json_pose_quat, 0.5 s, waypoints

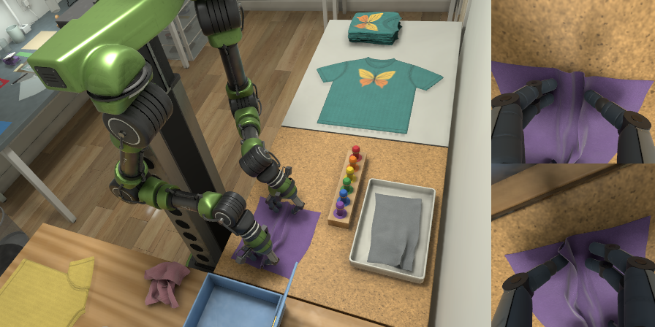R 292 -243 16, -2 1 -100, -97 24 2, 24, tips 0 -15 142, 12 30 146, -12 23 145. L 305 -51 16, -1 0 -100, 100 -4 -1, 38, tips 0 24 143, 12 -30 146, -12 -34 146. Camera 664 -714 1096, -39 56 -73, 91 37 -20
{"right": {"position": [0.292, -0.243, 0.016], "rotation": [0.005, 0.616, -0.788, -0.008], "gripper": 0.024, "thumb": [0.000, -0.015, 0.142], "index": [0.012, 0.030, 0.146], "middle": [-0.012, 0.023, 0.145]}, "left": {"position": [0.305, -0.051, 0.016], "rotation": [0.004, -0.720, -0.694, 0.003], "gripper": 0.038, "thumb": [0.000, 0.024, 0.143], "index": [0.012, -0.030, 0.146], "middle": [-0.012, -0.034, 0.146]}}

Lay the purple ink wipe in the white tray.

{"right": {"position": [0.295, -0.243, 0.014], "rotation": [0.002, 0.614, -0.789, -0.004], "gripper": 0.006, "thumb": [0.000, -0.008, 0.141], "index": [0.012, 0.014, 0.144], "middle": [-0.012, 0.015, 0.144]}, "left": {"position": [0.306, -0.051, 0.014], "rotation": [0.001, -0.717, -0.697, 0.000], "gripper": 0.013, "thumb": [0.000, 0.012, 0.141], "index": [0.012, -0.016, 0.144], "middle": [-0.012, -0.016, 0.144]}}
